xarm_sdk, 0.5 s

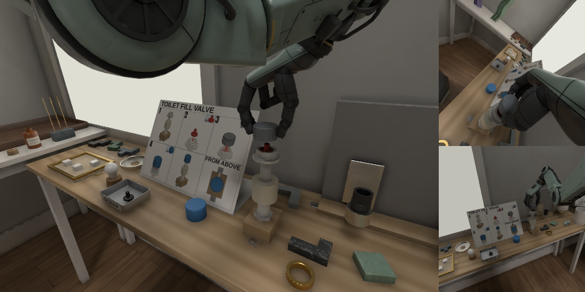R 676 18 272, 0 0 -100, -15 99 1, 44, tips 19 24 148, 31 88 150, 8 87 150, -14 51 67. Base. Camera 298 -230 416, 64 67 -38, 71 -70 -4
arm.set_servo_cartesian([675.8, 17.6, 271.8, 179.7, -0.2, -171.3])
arm.set_gripper_position(324)
arm.move_thumb(19.2, 24.4, 148.4)
arm.move_index(30.8, 87.9, 150.0)
arm.move_middle(8.1, 87.0, 149.6)
arm.move_ring(-13.9, 51.4, 67.3)
base.move(0.0, 0.0, 0.0)

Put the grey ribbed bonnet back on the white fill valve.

arm.set_servo_cartesian([678.3, 14.1, 250.7, 179.8, 0.1, -158.8])
arm.set_gripper_position(212)
arm.move_thumb(20.2, 35.5, 146.5)
arm.move_index(30.1, 80.2, 148.8)
arm.move_middle(8.0, 81.1, 147.6)
arm.move_ring(-13.9, 51.3, 67.0)
base.move(-0.1, 0.0, 0.0)
